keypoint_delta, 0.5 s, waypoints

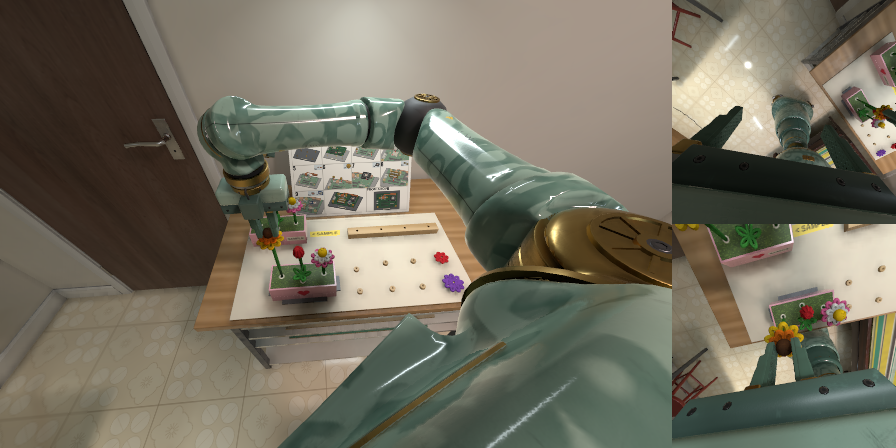R -141 360 322, 1 100 1, 100 -1 8, 21. L -405 162 98, 0 100 0, 76 0 65, 110. Base. Camera 607, 0 73 69, 100 0 0

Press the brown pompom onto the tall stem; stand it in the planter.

R500513502505499497496499496 L500500500500499500500500500 B500500500
